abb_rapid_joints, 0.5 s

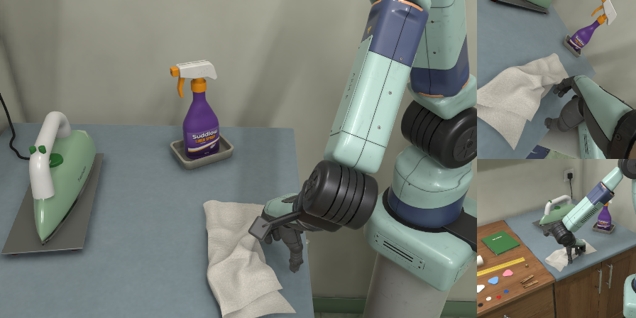R joints -72 22 29 115 -44 75 141, 88 362 40, 0 -6 -100, 95 -30 2, 57, tips 15 11 125, 23 83 126, 6 83 126, -10 40 65, -22 39 59. Camera -288 812 635, 60 -56 -57, -68 -73 0
MoveAbsJ [-71.8,22.5,28.9,115.5,-43.8,74.8,140.8], vmax, fine, tool0;
g_MoveTo 57.4;
Set_thumb [15.1,10.9,124.6];
Set_index [23.4,83.5,125.6];
Set_middle [6.3,83.2,125.5];
Set_ring [-10.0,40.3,64.7];
Set_little [-21.6,39.4,58.8];

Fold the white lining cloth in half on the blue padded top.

MoveAbsJ [-80.0,29.9,26.2,111.8,-50.7,83.4,151.7], vmax, fine, tool0;
g_MoveTo 57.7;
Set_thumb [15.2,11.0,124.6];
Set_index [23.3,83.7,125.6];
Set_middle [6.3,83.4,125.6];
Set_ring [-10.0,40.3,65.4];
Set_little [-20.9,39.4,59.4];
